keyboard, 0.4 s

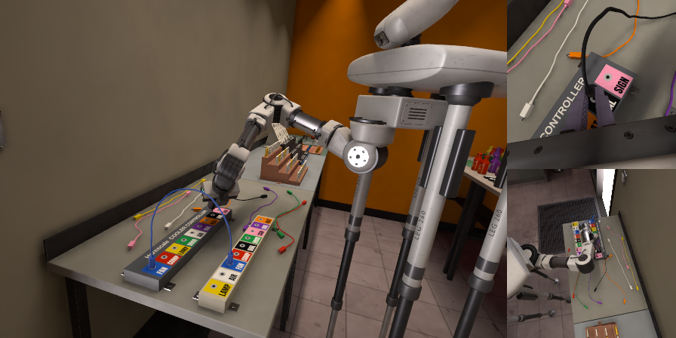R -107 374 844, -27 76 59, 91 -1 42, 12. Base. Camera 449, 2 27 96, 100 -8 0

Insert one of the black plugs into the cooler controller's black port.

> d2 f7 s5 x10
